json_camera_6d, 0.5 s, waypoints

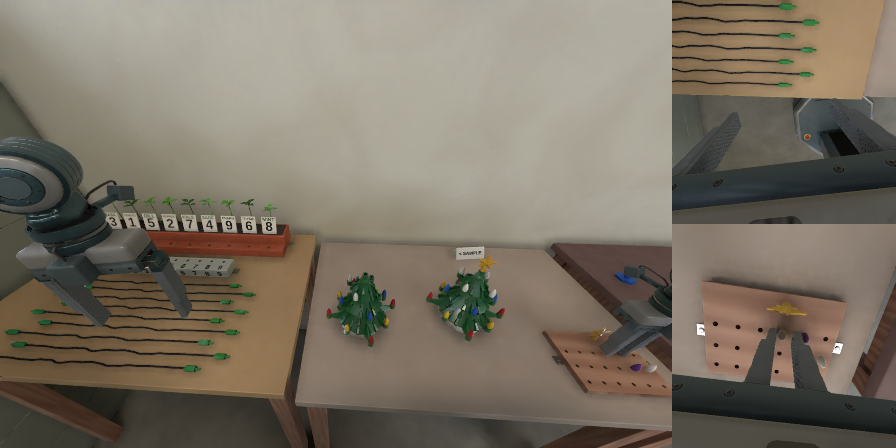R 708 318 569, -1 82 57, 100 4 -4, 22. L -343 157 399, 0 82 57, 99 -7 10, 128. Base. Camera 1372, 0 -82 -58
{"right": {"position": [0.708, 0.318, 0.569], "rotation": [0.057, -0.567, 0.822, 0.998, 0.039, -0.043], "gripper": 0.022}, "left": {"position": [-0.343, 0.157, 0.399], "rotation": [-0.123, -0.570, 0.812, 0.992, -0.070, 0.101], "gripper": 0.128}, "base": [0.000, 0.000, 0.000]}

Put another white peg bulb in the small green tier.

{"right": {"position": [0.707, 0.325, 0.574], "rotation": [0.056, -0.575, 0.816, 0.998, 0.030, -0.048], "gripper": 0.022}, "left": {"position": [-0.343, 0.157, 0.399], "rotation": [-0.123, -0.569, 0.813, 0.992, -0.071, 0.101], "gripper": 0.128}, "base": [0.000, 0.000, 0.000]}
